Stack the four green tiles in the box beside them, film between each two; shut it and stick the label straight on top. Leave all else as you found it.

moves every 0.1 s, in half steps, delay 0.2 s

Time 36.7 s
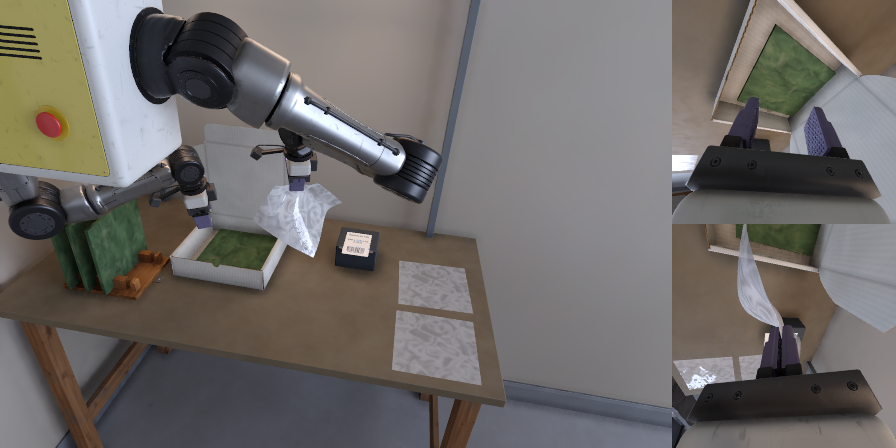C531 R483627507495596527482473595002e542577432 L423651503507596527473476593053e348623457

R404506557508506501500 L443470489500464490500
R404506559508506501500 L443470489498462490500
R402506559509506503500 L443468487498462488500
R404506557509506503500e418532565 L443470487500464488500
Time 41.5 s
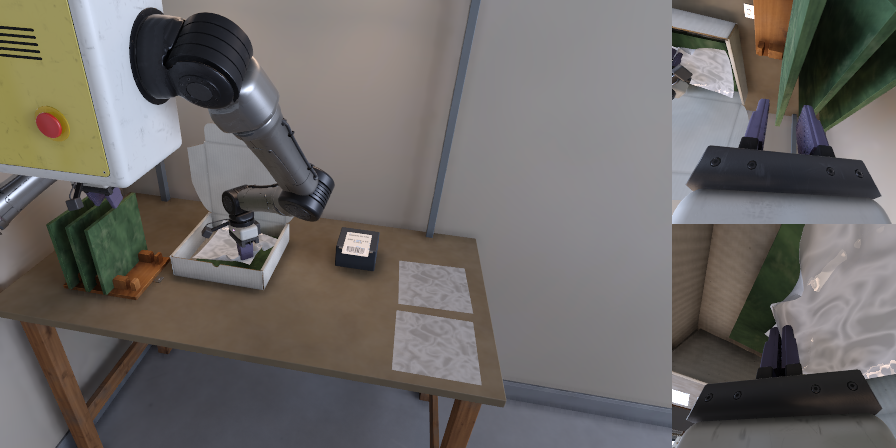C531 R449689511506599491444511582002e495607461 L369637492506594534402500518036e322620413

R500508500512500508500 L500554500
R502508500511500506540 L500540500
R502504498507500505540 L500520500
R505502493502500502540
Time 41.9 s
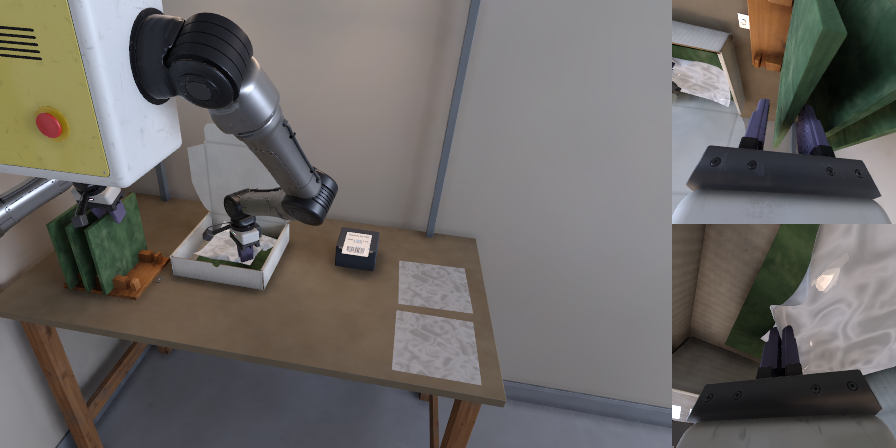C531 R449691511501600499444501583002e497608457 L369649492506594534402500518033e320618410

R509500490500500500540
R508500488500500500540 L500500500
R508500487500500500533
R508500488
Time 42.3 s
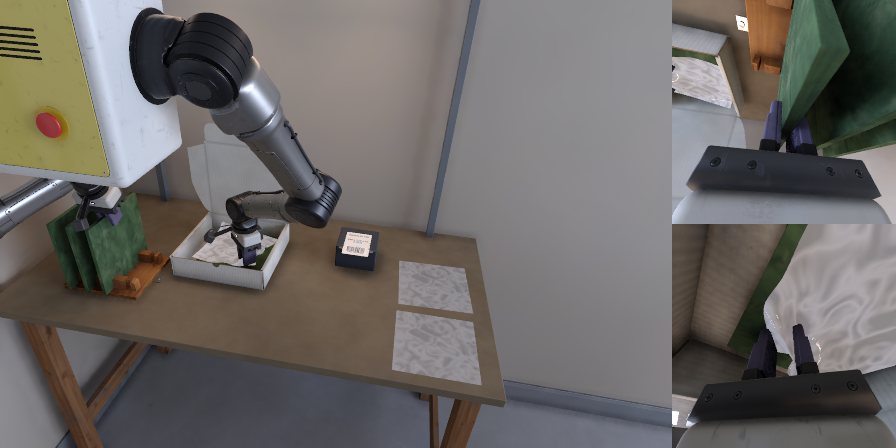C531 R450691509500600500444500583028e499608456 L369649492506594534402500518010e320618410

R510500488
R508498488
R506484489 L502490500
R505464491e526486498 L500476498
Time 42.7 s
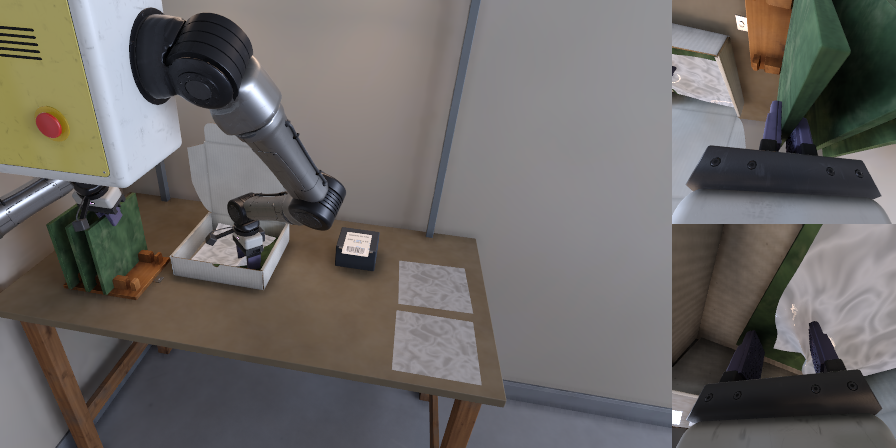C531 R452691506500600500444500583056e502608453 L369649492506594534402500518010e320618410

R506438497e535478500 L500448500
R506422501e539474502 L501426504
R520422501 L501416504
R538432496 L500426502
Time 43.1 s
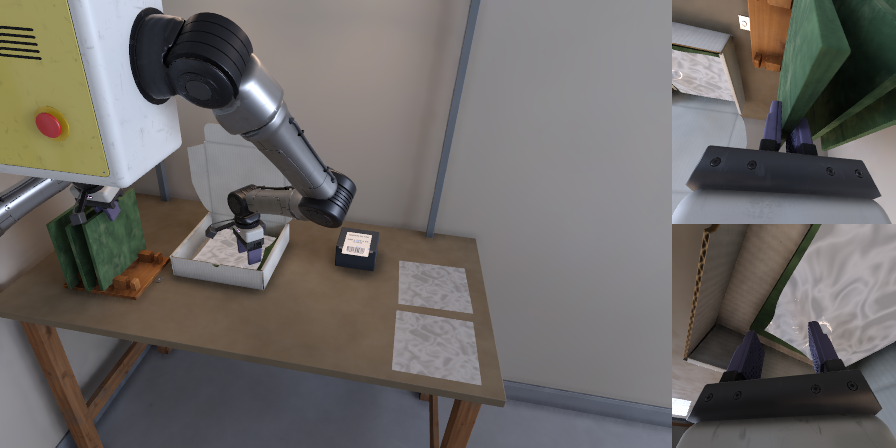C531 R453679505500600500444500583056e508604453 L369641491506594532402500518010e321619412

R553450491 L500446500
R559464490 L500466500
R547478492
R530488495 L500490502
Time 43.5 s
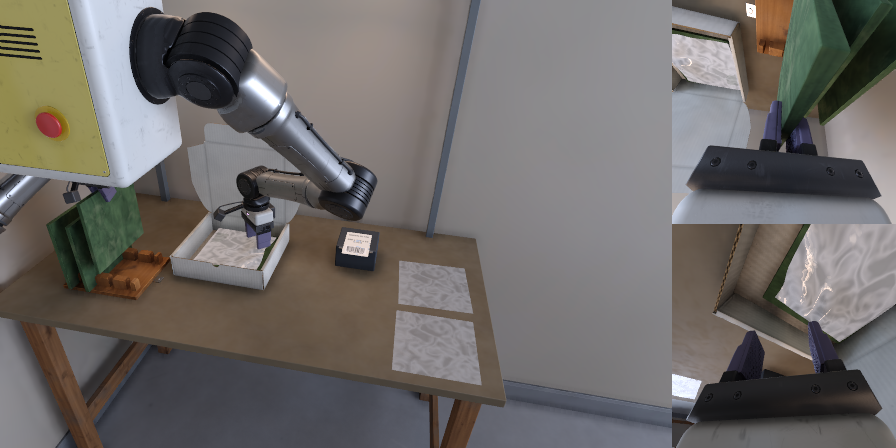C531 R463668503500600500444500583056e519597449 L369631491506594533402500518010e323620415

R512494500
R504498501
hold
hold
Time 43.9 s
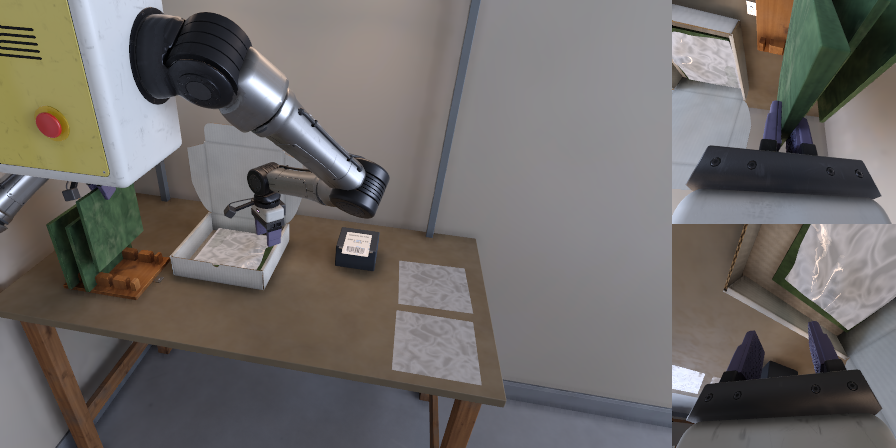C531 R467666503500600500444500583056e522596448 L369630492506594533402500518010e323621416

R511502492 L513494506502504502500
R529504481 L531496513504510501500
R557506464e542474462 L552496520506522501500
R577506449e554464450 L565496524507530503500
R589508438e558458437 L563496526507534505500
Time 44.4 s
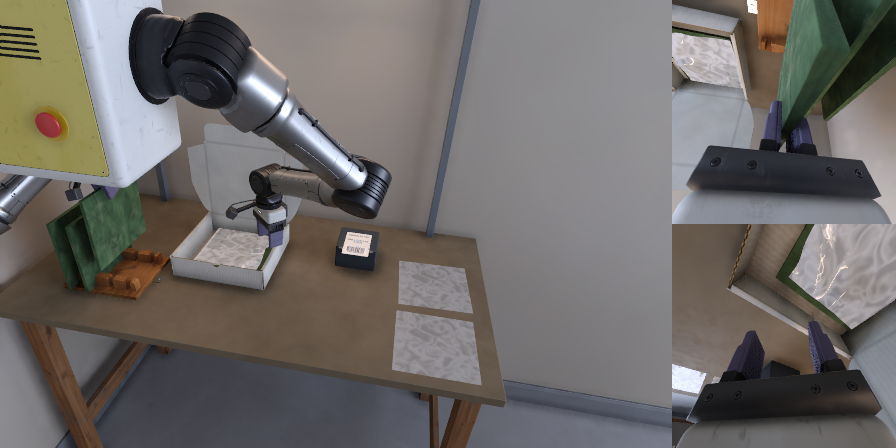C531 R471667500500600500444500583056e526593443 L373630493507594535403499523010e325622420

R593508438e556454434 L559496525507538505500
R593508436e552448436 L554496521509538505500
R593508436 L554496521509538505500
R597508435 L554496521509538505500
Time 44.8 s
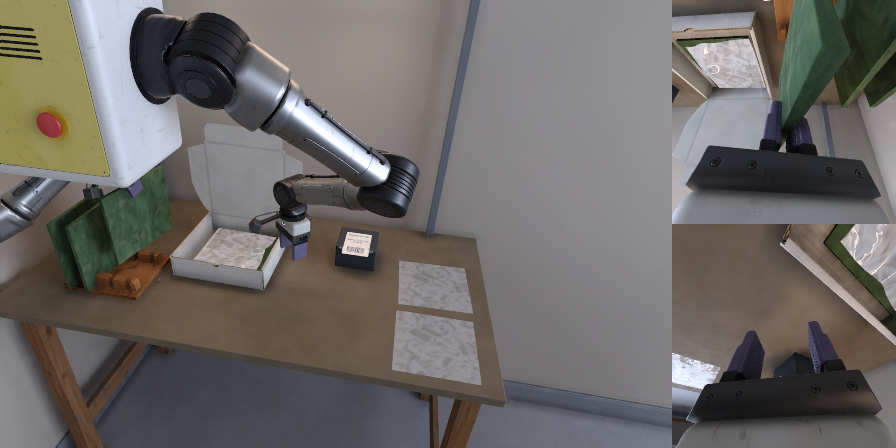C531 R487668489500600500444500583056e536586433 L385631498512592536411495544010e328623429

R595508437 L554494521509538505500
R593508438 L554494521509538505500
R593508438 L554494521509538505500
R595508437500498500500 L554496521509538505500
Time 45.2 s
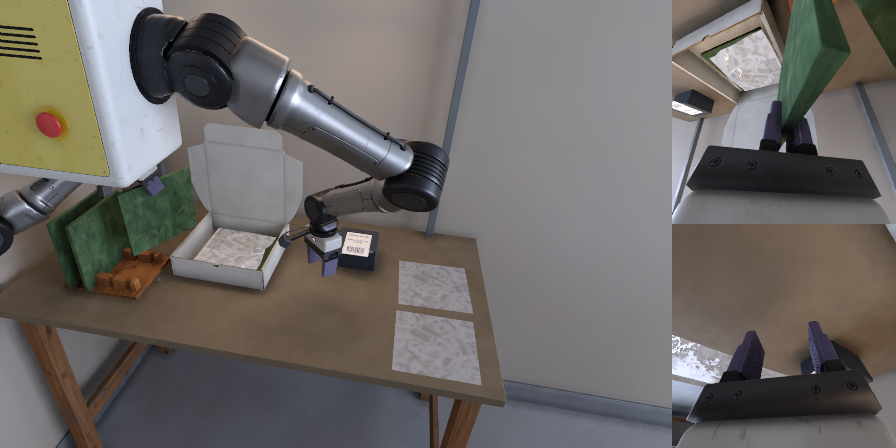C531 R507670475500600500444500583056e545575421 L397631502520591537427489567010e330624439

R595508437 L554496521509538507500
R595508435 L554496521509536507500
R595508435 L554494521509536505500
R595508435 L554494519509538505500
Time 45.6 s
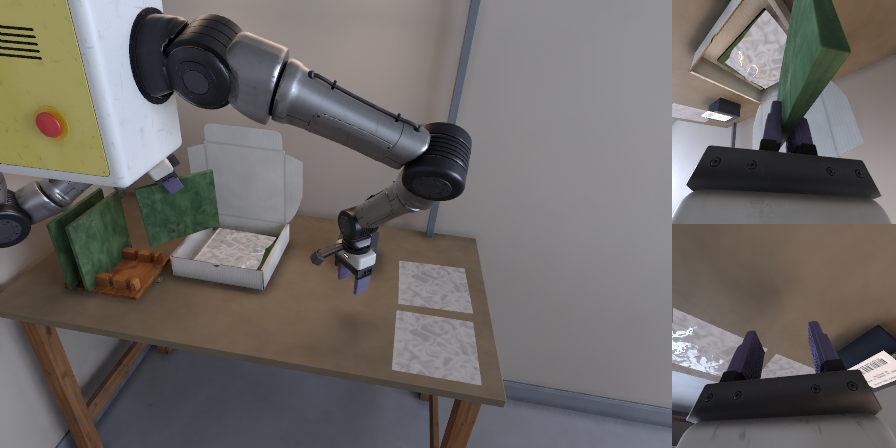C531 R527671461500600500443500582056e550564412 L408632507527590535449482584010e333623451

R593508436 L552494522509538505500
R593508438 L552496522509538505500
R593508438 L554496521509538505500
R593508438 L554494521509536505500
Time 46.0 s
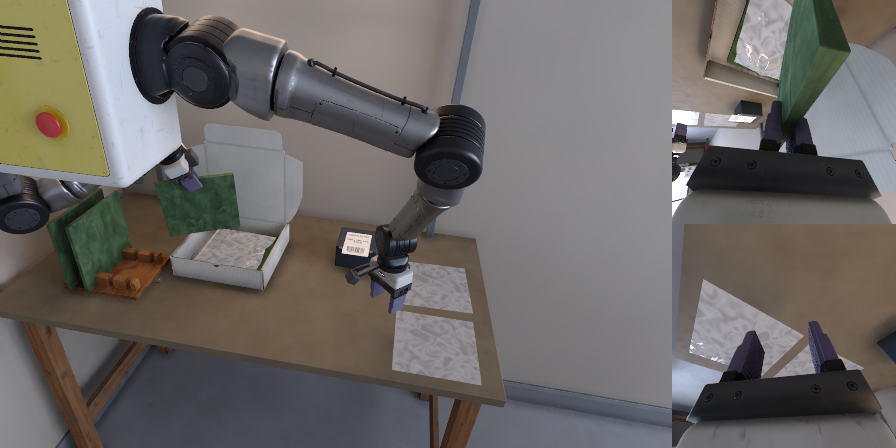C531 R547673447500600500443500582056e552556407 L420632511533589531475476594010e338621462

R595508437 L552494520509536505500
R595508437 L546494519509532505500
R591508438500498500500 L537494516509528503500
R583508441 L526494510506518501500
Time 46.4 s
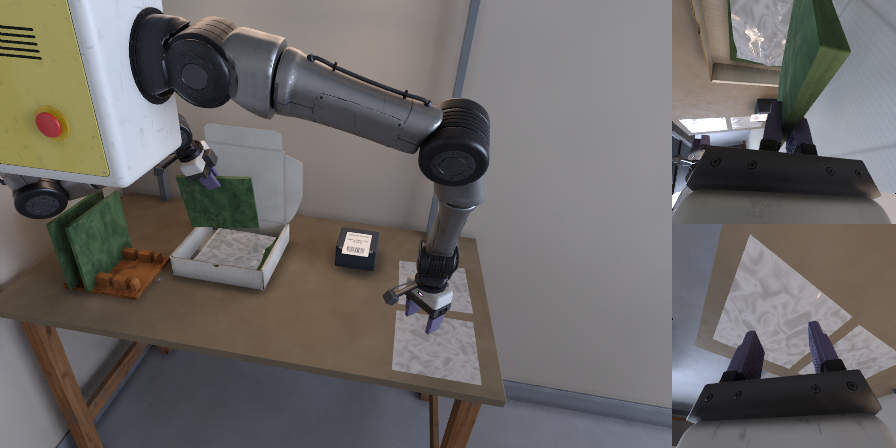C531 R570675432500600500443500582056e552554404 L433633516538589525506471595010e345617474

R573506451 L513494506504510501500
R551506465
R531502481 L500494502
R513502492 L500494502504500497500
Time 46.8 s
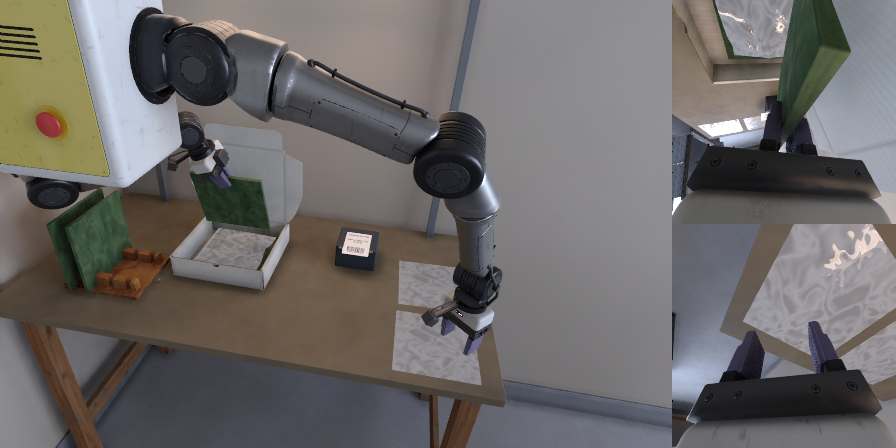C531 R586676421500600500443500582056e550560402 L438633517539589523518468593010e347615478

hold
hold
hold
hold
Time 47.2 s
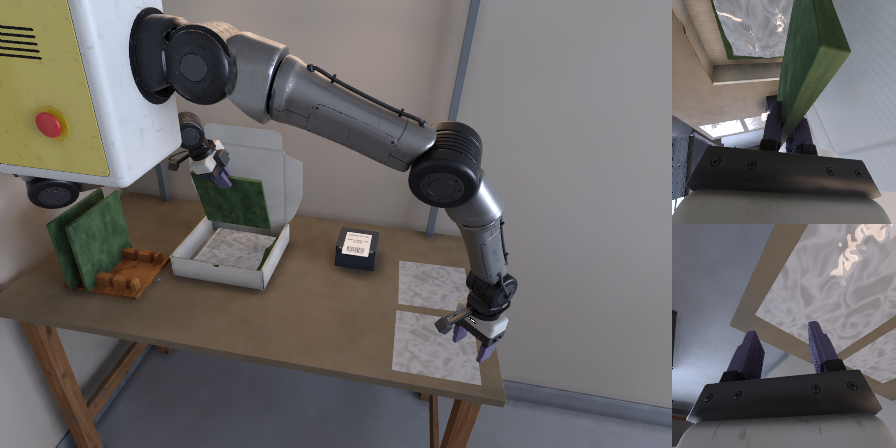C531 R589677419500600500442500582056e550561402 L438633518540589523518467593010e347615478

hold
R503500504 L500492502
hold
hold
hold
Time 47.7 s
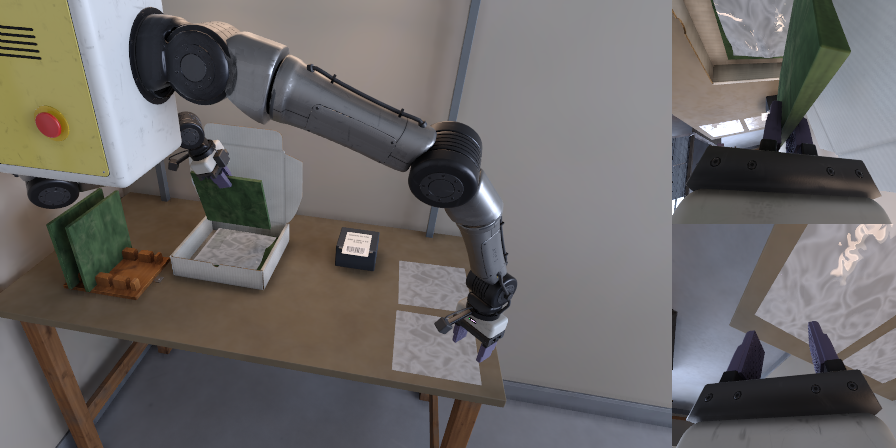C531 R589677419500600500443500582056e550561402 L438633518540589523518468593010e347615478

R498510500 L501504508504500499500
R500526500e491528510 L503516518506500499500
R500548502 L505536532510500498500
R503562504 L507552541512500498500
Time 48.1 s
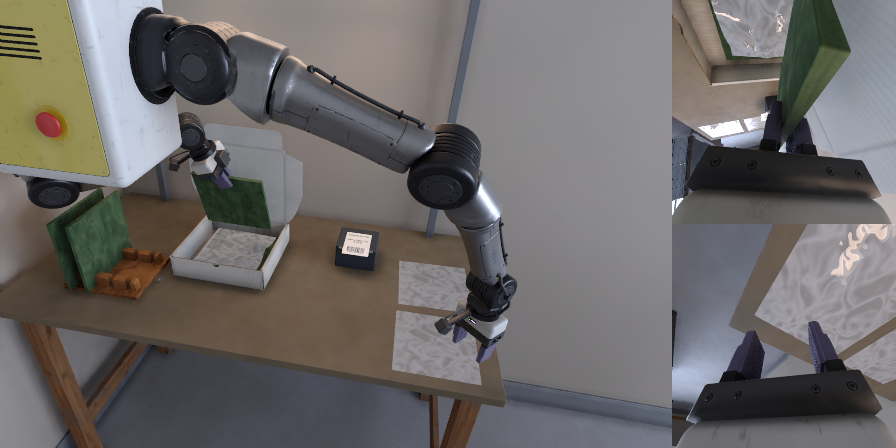C531 R589678419500600500442500582056e549562402 L438634519540588524518467593010e347615478

R500562502 L507558543512500498500
R500550502 L506552537510500498500
R502532502 L505540528508500499500
R502520502 L502530514508498499500
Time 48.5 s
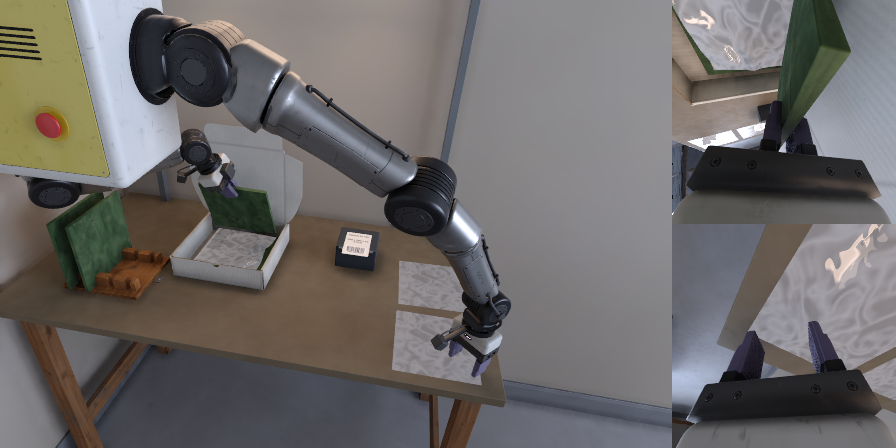C531 R589690419499600500442500582056e543577405 L440646527541586530518460590010e348615478

R502514500 L499522496514498498500
R500510500500500500460 L497522482518500497540
R500506502500500500460 L494518479520498499540
R498504502500500500460 L495516481520498501540
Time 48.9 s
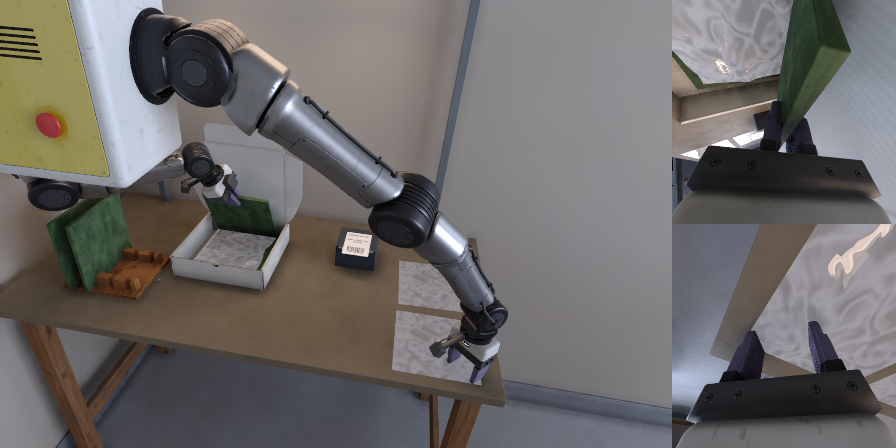C531 R589694419500600500443500582056e538585409 L440653528542583536517454587010e348616476

L497514484517496505540
R496504503500500500490 L496512490515494508540
R496504503500500500490 L497512492513492508540
R496504501500500500490 L496514488512492508540
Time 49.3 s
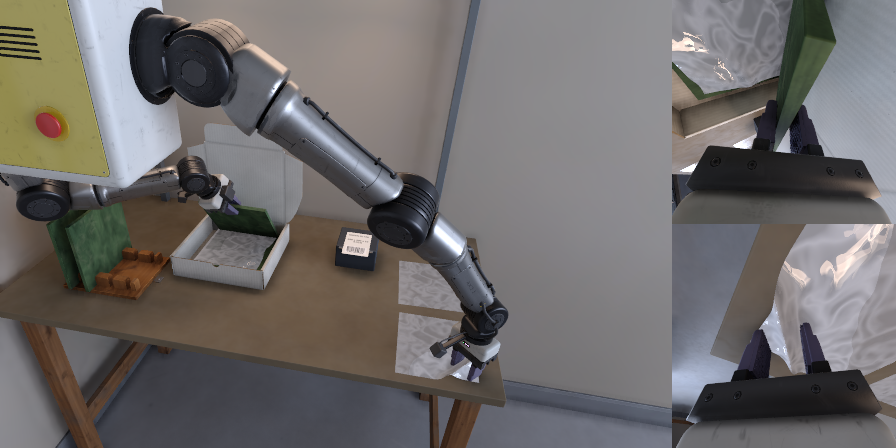C531 R590695419500600500443500582029e538586409 L440656524540578548515442580029e346619469

R498504500500500500490 L496516488512492510540
R498504500500500500490 L498520488510490512540
R496504503500500500490 L497532482509486517536
R496504501500500500490 L498544476508482521500
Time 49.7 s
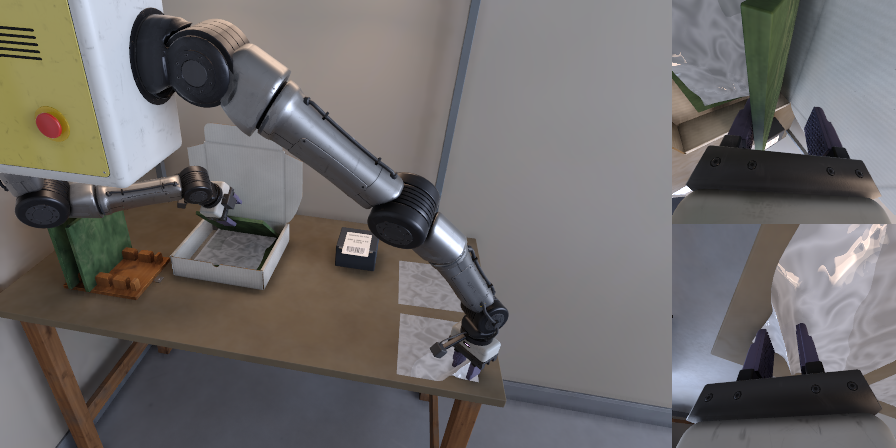C531 R590695419500600500443500582021e538586409 L439660521532576557515437576068e349621464

R498504500500500500494 L498552474505482519500
R498504500500500500493 L498554476503484516500
R496504503500500500490 L495552481500490510500
R496504503500500500490 L497550484
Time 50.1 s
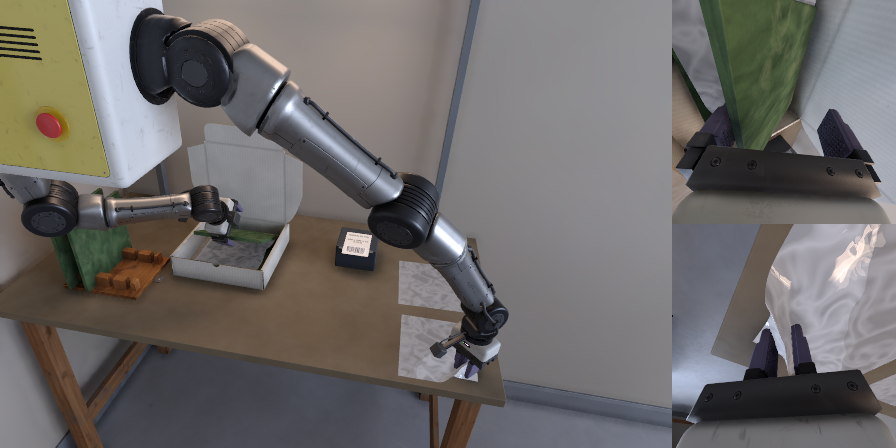C531 R590695419500600500443500582020e538586409 L439670516515576563514435575094e356622458

R496504503500500500495 L496544488498500502500
L497536492
R496492503 L497526494492500503500
R495476505 L499518492484500503500
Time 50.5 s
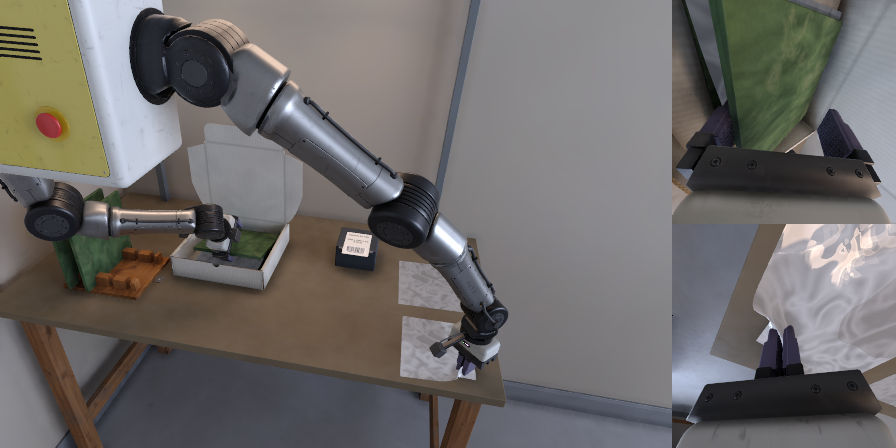C531 R590695419500600500443500582003e538586409 L438679513512576563514436575094e359622456

R490452514 L501510492482500503500
R479434522 L501506494480500503500
R468420530 L499506494481500505500
R462410537 L499506494479500506500
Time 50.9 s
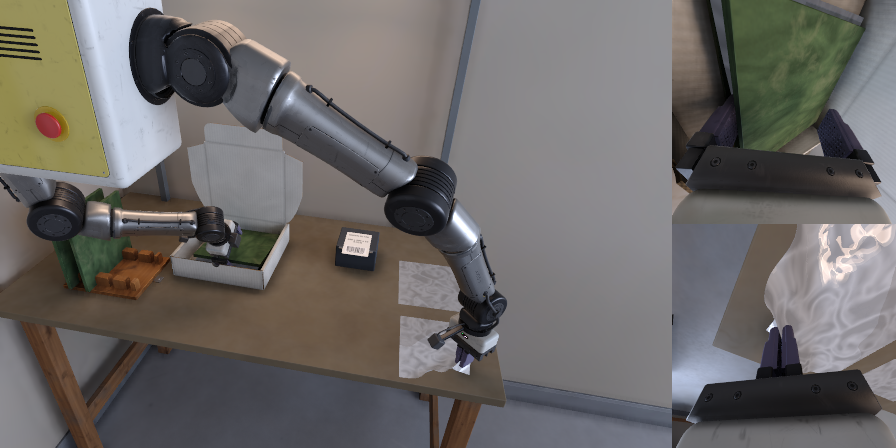C531 R587686421501600500443500582002e546571405 L438683511511583554516445582094e360622456

R458404540 L497506492478500504500
R456402538 L499500492478500504500
R454406540 L497478494479500506500
R455408544 L499446494478500504500
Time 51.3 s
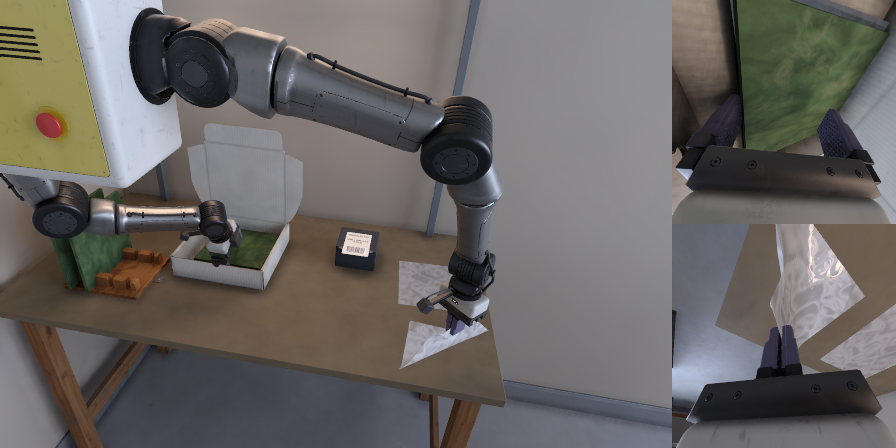C531 R580669428501600500443501582002e552552404 L437685509509590543517456588094e362621457

R451416549502502502500 L497436492478500504500
R444428552503504504500 L497440492483500505500
R437440557503508504500 L497456496488500504500
R433450562505510503500 L500476498494500501500
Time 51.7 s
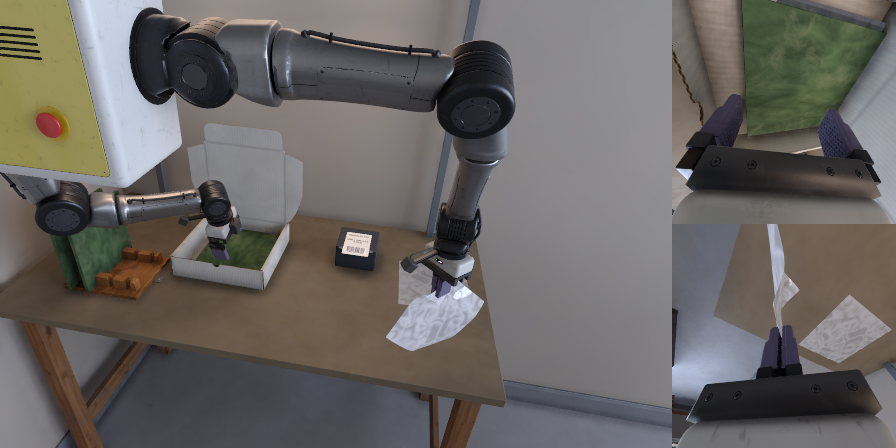C531 R568649438500600501444499583002e554531402 L437673508505596527518472594094e362621460

R426462567507510503500 L498492500
R423470570507512503500 L500498500498500500500
R419474574507514505500
R419474574507514505500 L500500500
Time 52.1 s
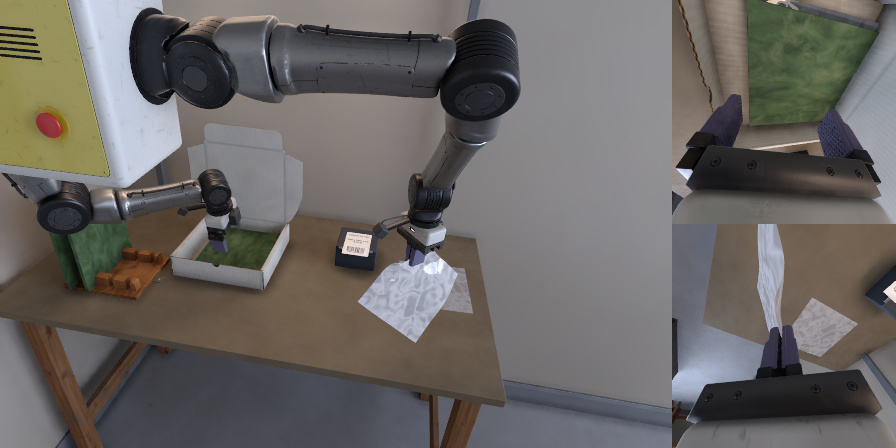C531 R555641450499600504449496586002e554527402 L437670508505597525518475595094e362621460

R419474574509514505500
R419476574509514503500
R419476574507514503500
R421476574507512505500
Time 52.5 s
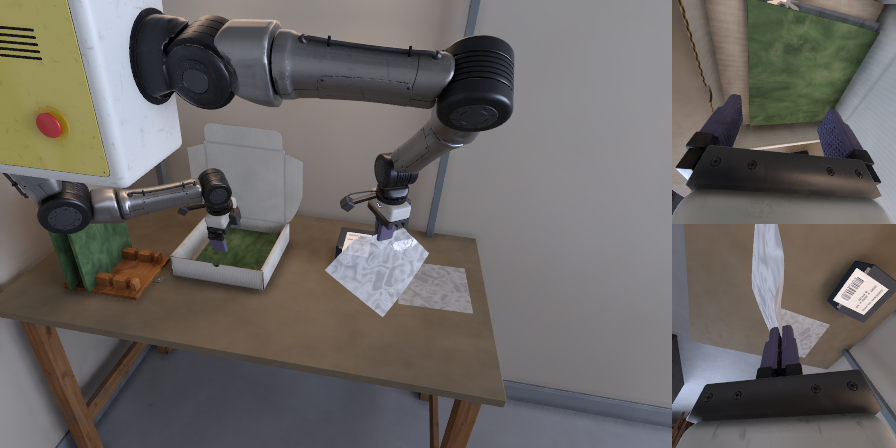C531 R536635468497599511460489591002e555535404 L437670508505597524518475595094e362621460

R444482552507508503500
R475492522
R496500503500502500500
hold
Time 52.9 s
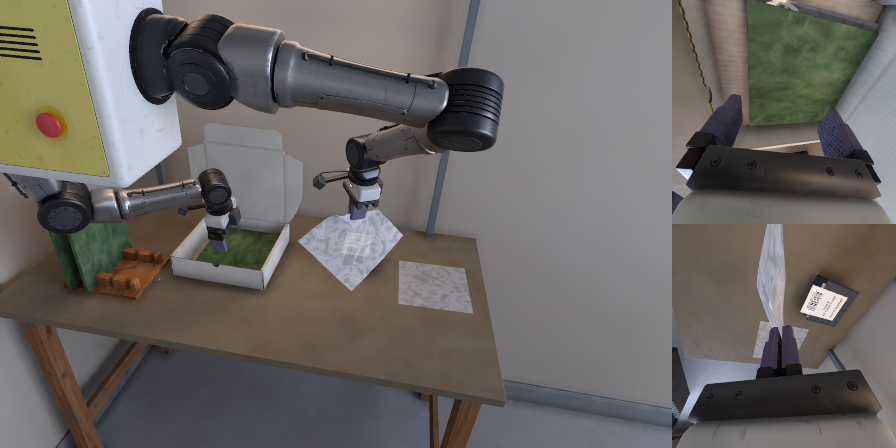C531 R524631479496599515466485593002e554543408 L437670508505597524518475595094e362621460

hold
hold
R502500498 L500500498
R501500496
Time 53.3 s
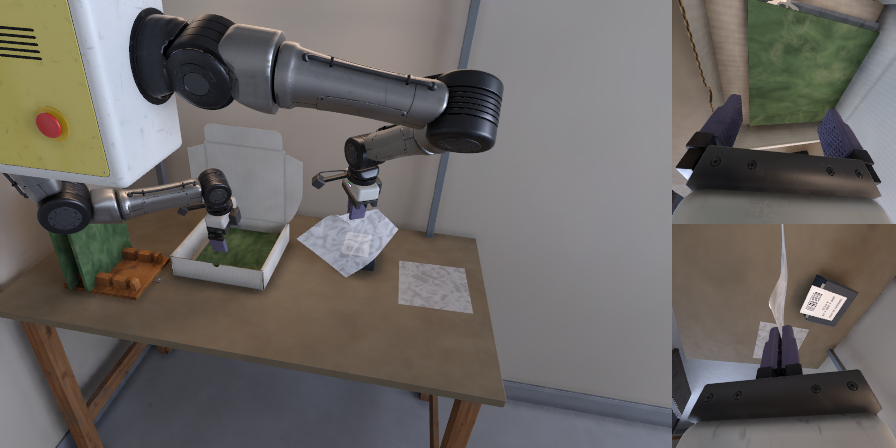C531 R524631479496599515466485593002e554543408 L437670508505597524518475595094e362621460

hold
hold
hold
hold
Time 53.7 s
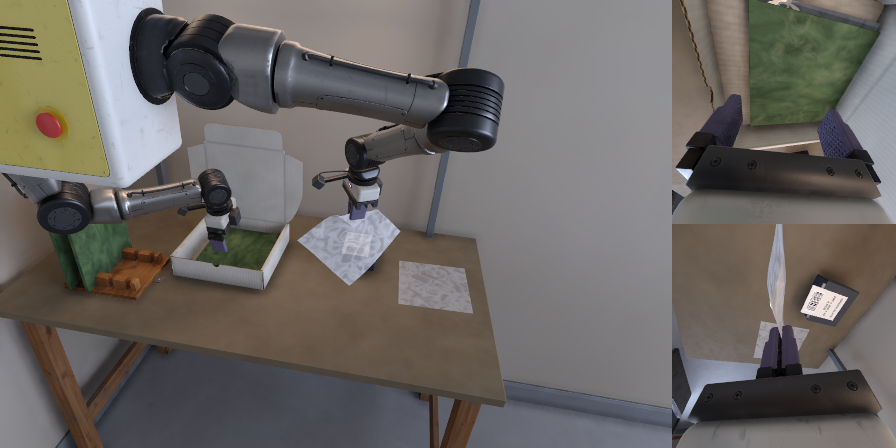C531 R524631479496599515466485593002e554543408 L437670508505597524518475595094e362621460

hold
R467490530502506502500e497524521
R435480560507510503500
R425476572507512503500
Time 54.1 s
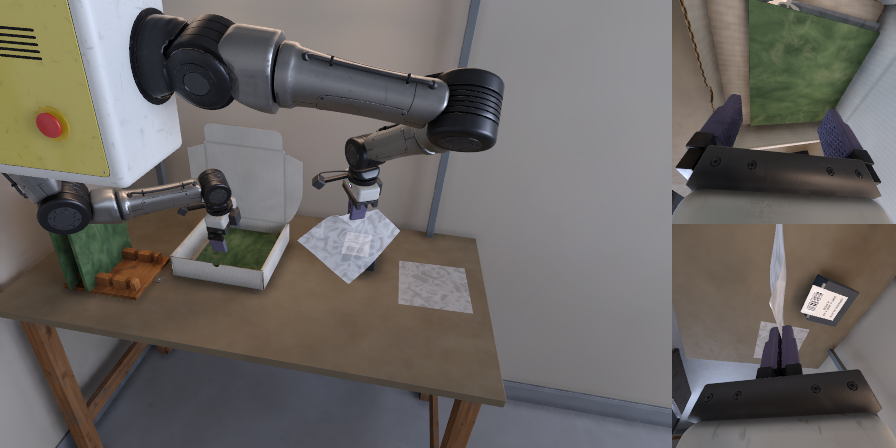C531 R524631479496599515467485593002e554543408 L437670508505597524518475595094e362621460

R437482557505510503500
R458486540504508501500
R474490525
R488496512
